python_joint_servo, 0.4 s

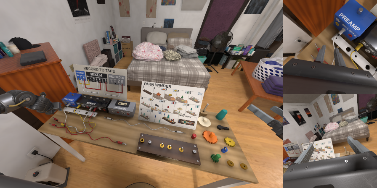R joints -33 58 51 144 -31 -19 -84, 450 -418 1148, 96 26 -7, 24 -95 -18, 110. L joints 58 80 -72 87 -50 -27 -64, 507 697 873, 42 35 -84, 49 -86 -12, 29. Torso joints 735. Base. Camera 140 12 1439, 74 11 -66, 15 -99 0
right.servo_j([-0.572, 1.009, 0.885, 2.519, -0.549, -0.330, -1.466])
right.gripper.move(0.110)
left.servo_j([1.011, 1.395, -1.262, 1.516, -0.874, -0.474, -1.122])
left.gripper.move(0.029)
torso.move(0.735)
base.move(0.000, 0.000, 0.000)

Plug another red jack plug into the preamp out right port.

left.servo_j([0.959, 1.451, -1.253, 1.636, -0.941, -0.554, -0.746])
